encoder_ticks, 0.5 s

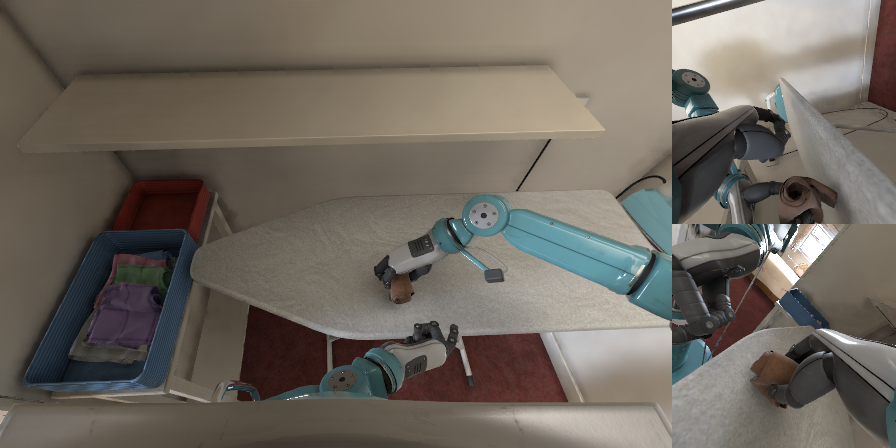R joints 44 45 -69 96 94 -54 -64, 362 -125 936, -2 10 -100, -12 99 10, 19, tips 15 29 124, 21 63 125, 4 63 125. L joints 4 7 -72 97 -41 -28 -16, 282 -158 938, 84 -20 -50, 15 98 -14, 0, tips 32 -78 94, 29 -110 121, 5 -40 64. Torso joints 456. Base. Head 0 54. Camera 101 0 1503, 58 0 -81, 0 -100 0
2548,2556,1262,3145,3118,1429,1317,19,15,29,124,21,63,125,4,63,125,2097,2124,1228,3153,1586,1731,1861,0,32,-78,94,29,-110,121,5,-40,64,456,0,0,2048,2047,2667

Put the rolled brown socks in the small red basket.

2547,2567,1269,3159,3117,1439,1337,18,15,30,124,21,63,125,4,62,124,2101,2130,1228,3162,1598,1730,1862,0,32,-78,94,29,-110,122,5,-40,65,456,0,0,2048,2047,2667
